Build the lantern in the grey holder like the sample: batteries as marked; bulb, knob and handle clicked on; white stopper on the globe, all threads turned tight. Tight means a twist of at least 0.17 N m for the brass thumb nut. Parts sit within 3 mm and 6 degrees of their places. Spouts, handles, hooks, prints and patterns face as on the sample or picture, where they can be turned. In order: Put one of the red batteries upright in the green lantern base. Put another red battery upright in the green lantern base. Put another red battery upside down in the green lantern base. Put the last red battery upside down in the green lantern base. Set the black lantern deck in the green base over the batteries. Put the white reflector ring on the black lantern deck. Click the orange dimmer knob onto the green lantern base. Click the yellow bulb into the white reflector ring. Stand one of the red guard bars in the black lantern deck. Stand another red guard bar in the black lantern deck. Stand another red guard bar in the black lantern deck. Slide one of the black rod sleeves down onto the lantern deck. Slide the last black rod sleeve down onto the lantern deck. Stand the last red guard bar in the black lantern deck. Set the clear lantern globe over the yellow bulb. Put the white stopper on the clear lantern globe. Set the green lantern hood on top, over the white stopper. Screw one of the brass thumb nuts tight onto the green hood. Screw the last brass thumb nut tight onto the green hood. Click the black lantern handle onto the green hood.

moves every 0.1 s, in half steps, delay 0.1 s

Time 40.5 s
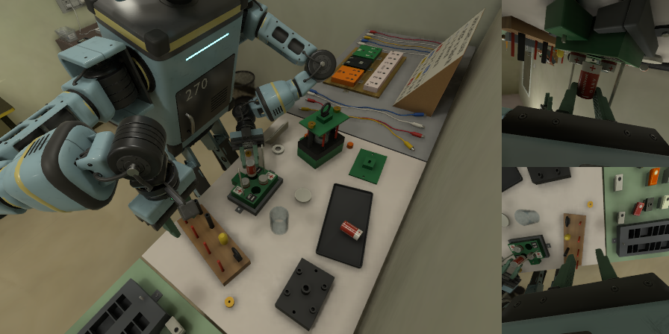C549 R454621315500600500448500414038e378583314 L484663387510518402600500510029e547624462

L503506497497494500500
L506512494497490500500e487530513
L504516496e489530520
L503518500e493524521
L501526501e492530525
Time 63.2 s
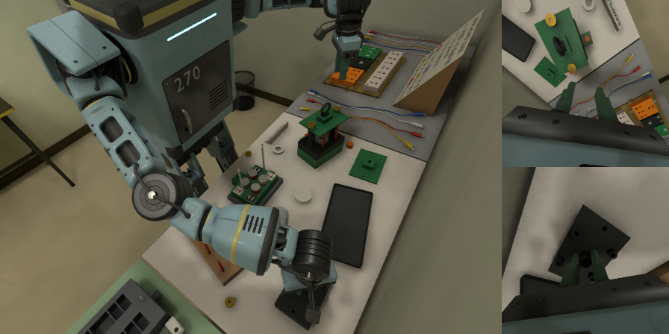C549 R517675299501600500402501483021e442610323 L559621440500600500494500600037e553583514

R479426558500500500500
R472430576e452498472
R466438588e459498479
R464446596501502501500e467504487
R464452599e476508493
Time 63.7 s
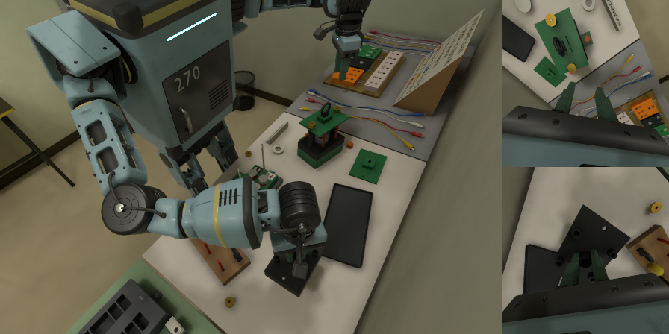C549 R510657317501600499402501483021e431610316 L559620440500600500494500600037e553582515

R464454599e486506497
R464454599e493488490
R465452598501502501500e501462482
R465454601e511448480
R465452601503502500500e518444484
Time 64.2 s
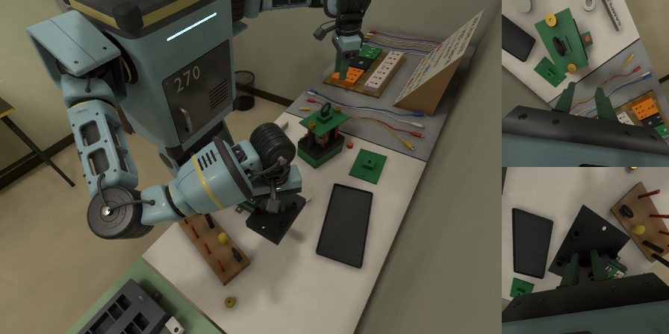C549 R499645343501600498401501484021e430604313 L558621440500600500494500600037e553583514

R462454601e525448491
R462454601e537452500
R465454601e545448505
R466460599e551456514
R468468592501502501500e551454520
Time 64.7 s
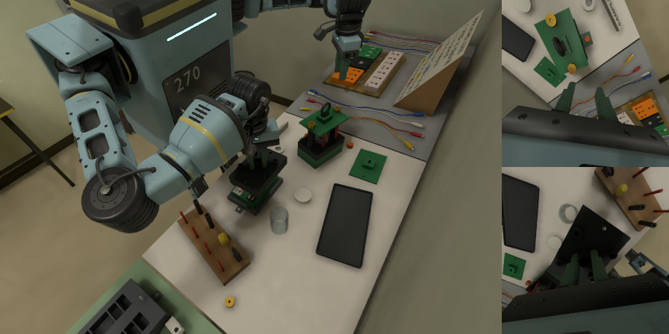C549 R489633369501600499401501485021e439591313 L558620440500600500494500600037e553583514

R476494567e537472517
R487516535e518498510
R494520514e504512504
R499508504e501506501
Re500498500
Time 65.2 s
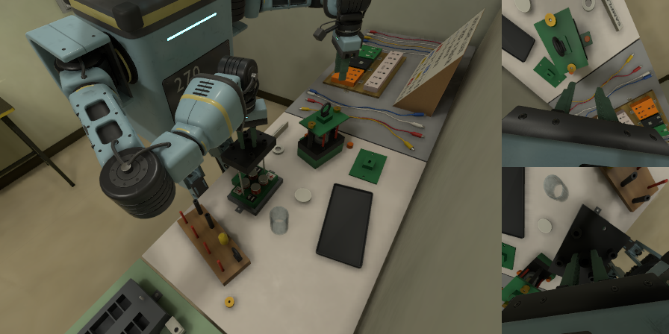C549 R485633381501600499401500486021e444588316 L559621439500600500494500600037e553582514

hold
hold
R501506499497500500500
R503514500492498500500
R501522501
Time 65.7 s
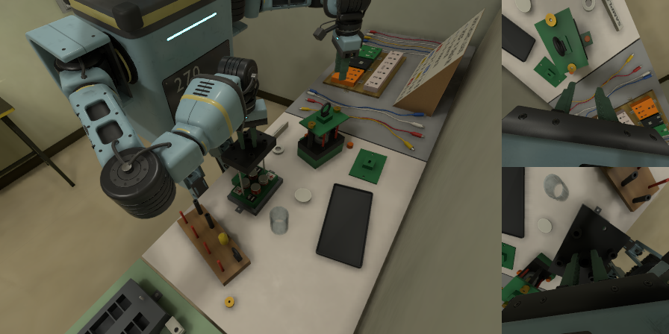C549 R485634381501600497401500485021e446589317 L558620440500600500494500600037e553583514

R500524500496500499500
R499526499
R500526500
R500518500
hold
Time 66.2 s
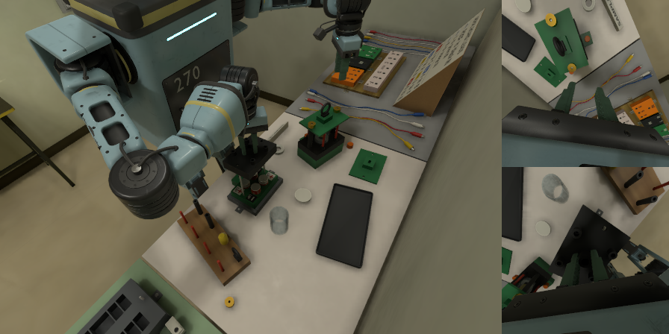C549 R485641381501600494401500485021e445592317 L558620440500600500494500600037e553583514

R500500500
hold
R500502500
R501506501
R501514501
R501526501
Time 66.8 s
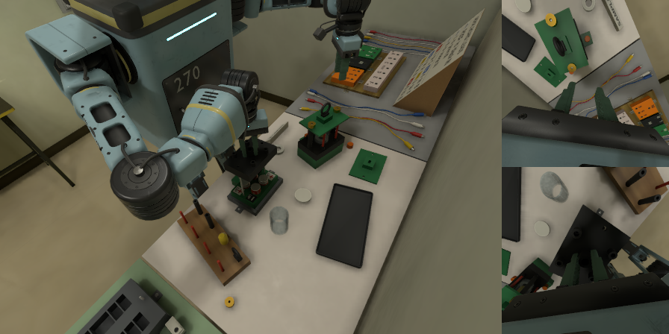C549 R485643381501600494401500485021e445593317 L559620440500600500494500600037e553583514

R500540500
R500556500
R500566500
R497572500e493532507
R497572500e493530507
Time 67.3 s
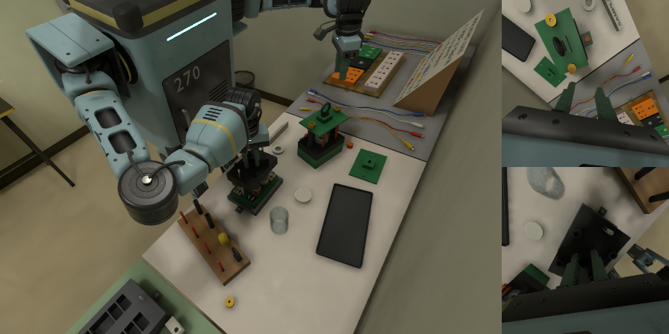C549 R485658381501600494401500485021e443601319 L559621440500600500494500600037e553583514

R500560500e493528507
R500546500e494522509
R500532500
R500522500
R500512500
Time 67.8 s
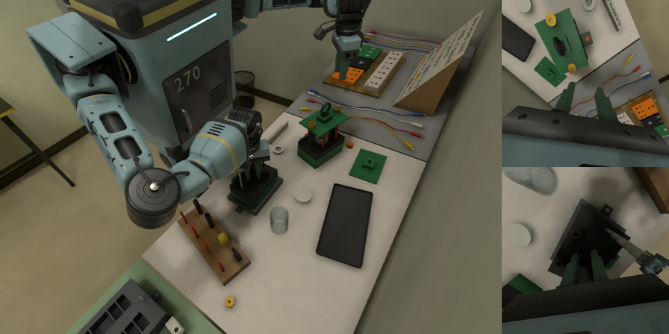C549 R485669381501600495401501485021e442606320 L558620440500600500494500600037e553583515

hold
R497506500
hold
R497506500499498501510
R497506500499498501508
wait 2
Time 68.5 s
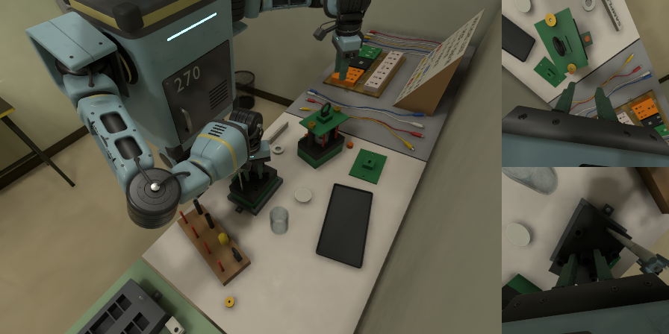C549 R485669381501600495401500485030e442606320 L559621440500600500494500600037e553583514

hold
hold
R499484499 L489504497500492500500
R499458499 L475512494500482500504
R503426500 L459518490500472500500
R501406499e513452490 L450522487500466500503
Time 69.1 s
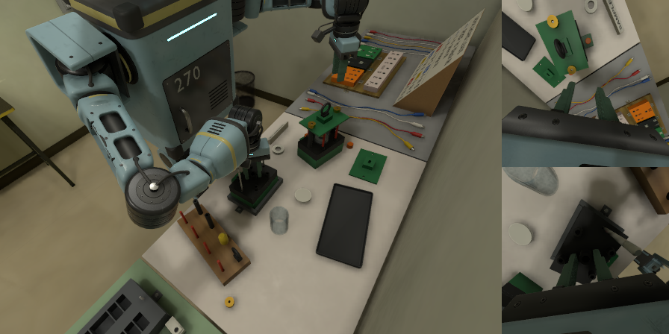C549 R485663381501600495401500484029e443602319 L555622439500600500485500599041e554584514

R500396497e513442487 L446524489500464500500
R497394489e504440484 L446524489500462500500
R486402466e480444472 L445526487499462501500
R477414441e452448458 L445526487499462501505
R470434419503502500500e425458451 L445526487500462500500
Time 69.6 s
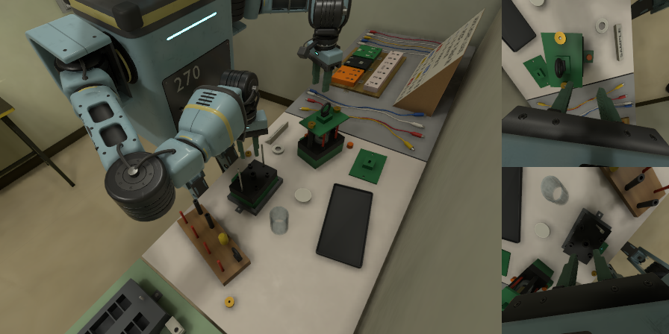C549 R483636376501600494401500484029e440587313 L541629436500600500453501588049e554588509

R466450407e405466451 L445524487500462500500
R461464400501500501500e395474458 L446524486500462500500
R460472398e391478468 L446526486501462501505
R459482397501500501500e390482478 L446530489501462501500
R460486395 L446534489499462501500
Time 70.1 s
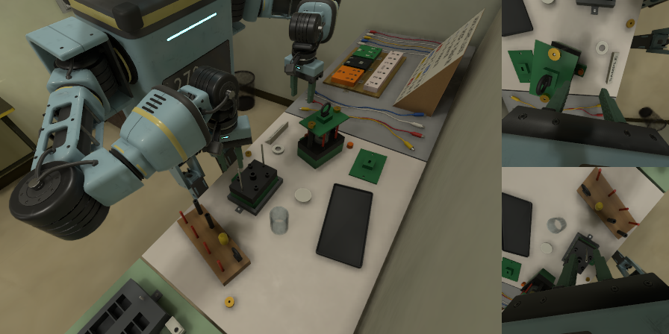C549 R473625351501600497401500485029e411580302 L526636432500600501425500566054e555594501

R460490395501500501500 L445542487499462501500
R460492395 L445550487500462500505
R460492393 L448566487500462500500
R459492394501500501500 L452580489500466500500e482554476
R459492397 L466594492500476500500e479552490
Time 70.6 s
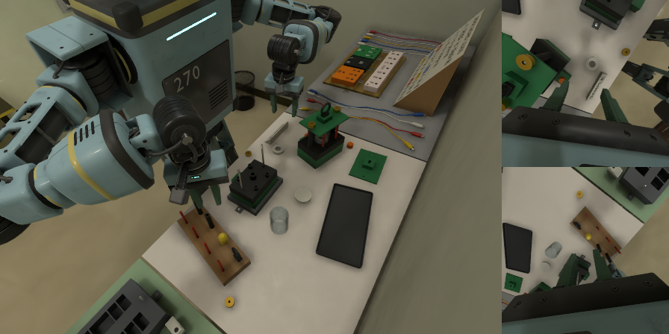C549 R463622322500600498401500485029e387578302 L511650429500600500407500536059e552607492

R461492400 L482604496500486500500e476550504
R470494419500500500500 L493608499
R477496444 L497602500
R487498470500500500500 L500582500
L501560501
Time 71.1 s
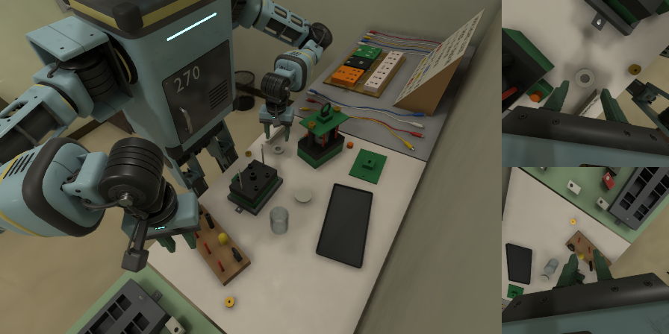C549 R454620301500600500401500485029e378576304 L507677428500600501404500528059e545618494

L501532501
R501500501 L500510500
hold
hold
L501508499499498501500
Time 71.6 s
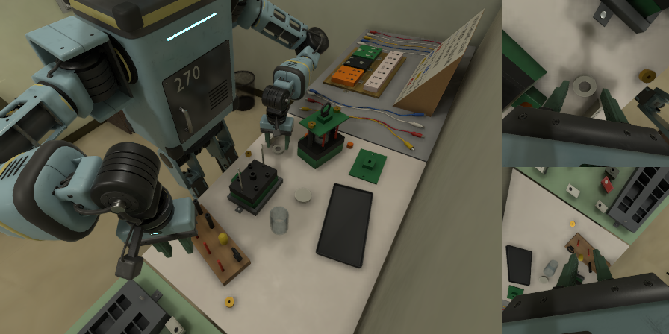C549 R454620301500600500401500485029e378576304 L507683428501600501404500528059e544620494

L503518500
L501524501
L500520500
L501512499
hold
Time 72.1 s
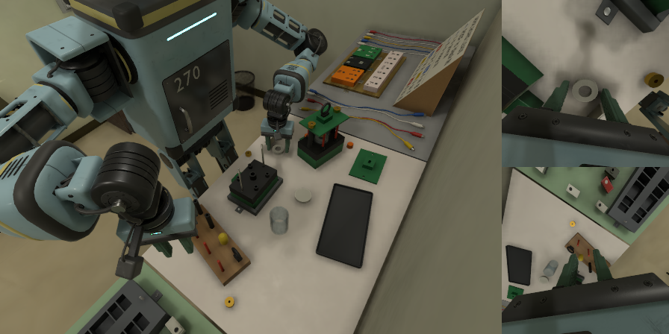C549 R454620301500600500401500485029e378576304 L508688428500600500404500527059e543621495

L500500500
L499500501501500501495
hold
L500500500500500500495
L501500499499500499495
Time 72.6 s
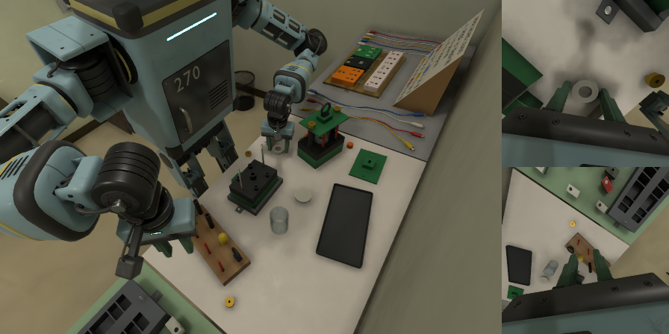C549 R454620301500600500401500485029e378576304 L508688428499600500404499527052e543621495

L500500500500500500495
L500500500500500500495
L500500500500500500495
L500500500500500500495
hold
L500500500500500500495
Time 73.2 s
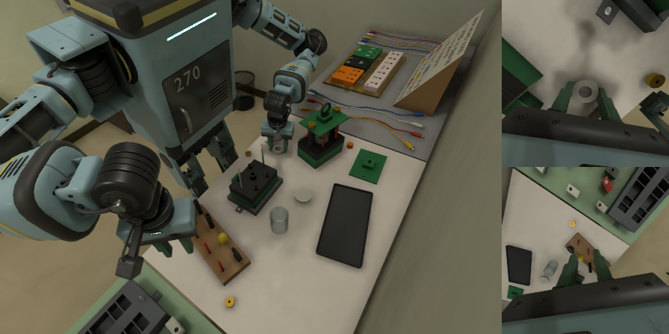C549 R454620301500600500401500485029e378576304 L508688428500600500404500527044e543621495

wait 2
L500476500
L500450500
L500424500
L500406500e525464489
L500396500e527458484
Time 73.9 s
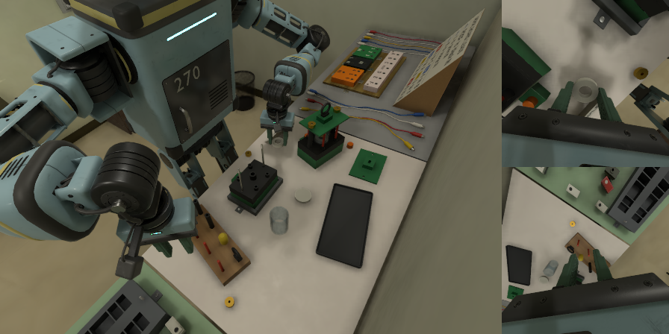C549 R454620301500600500401500485029e378576304 L508673428500600500404500527044e547616494

L500396500
L496398493501498499500
L490402482501494501500e524454448
L480412460501488501500e528434421
L472424441500482500500e524418397
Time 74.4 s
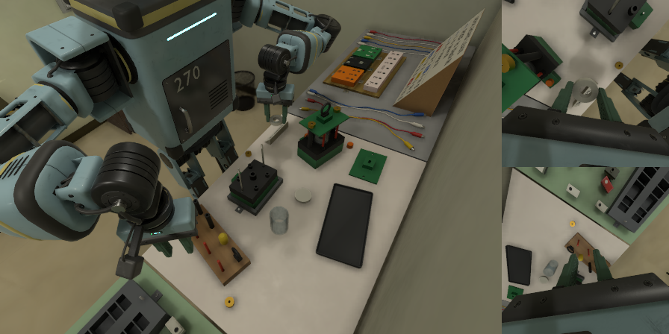C549 R454620301500600500401500485029e378576304 L506646423500600500403500523044e554603482

L463444424500476500500e507430385
L457462415500472500500e485462387
L453476408500470500500e474472390
L453488408500470500500e469468395
L454504407499470501500e461484405
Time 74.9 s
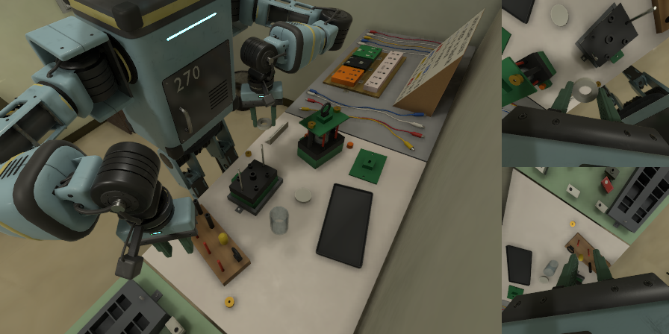C549 R454620301500600500401500485029e378576304 L494636401500600501400500497044e550590452

L454520410499472501500
L460544421499476501500
L470566436497480500500
L483586460499488499500
L491594480499494499500
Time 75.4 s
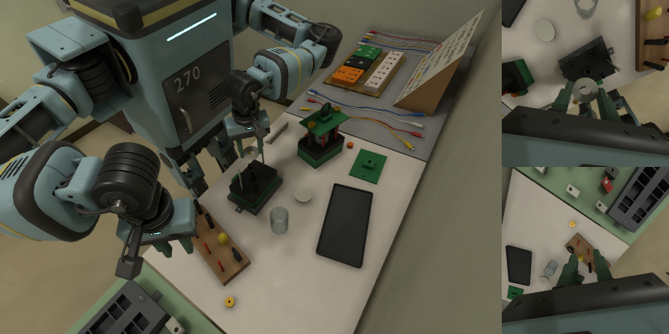C549 R454620301500600500401500485029e378576304 L485649382500600501403500477044e539597436

L497582494
L500558500499500501500
L501530501
hold
hold
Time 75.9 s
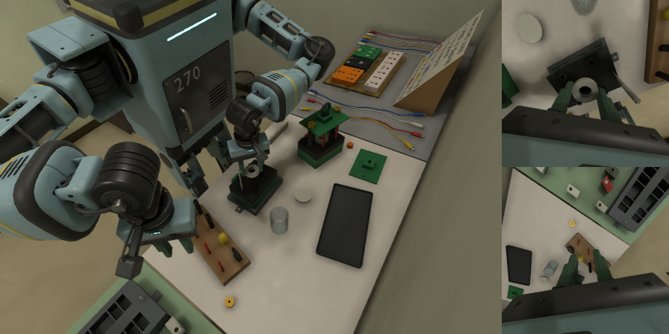C549 R454620301500600500401500485029e378576304 L485663381500600500403500476044e537604438

hold
L501510501499500499500
L501518501
L501520501
L500518500
L500518500
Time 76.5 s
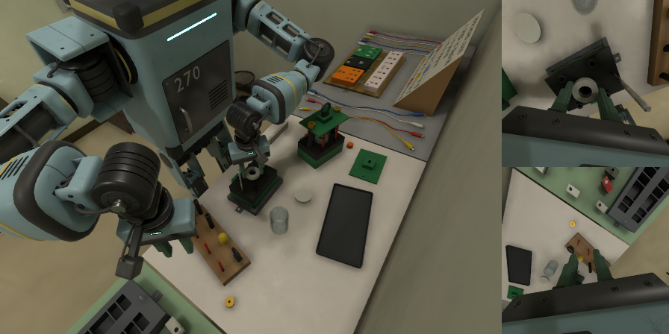C549 R454620301500600500401500485029e378576304 L485667381501600500403501476044e536606438

L500518500
L500518500
L500518500
hold
hold
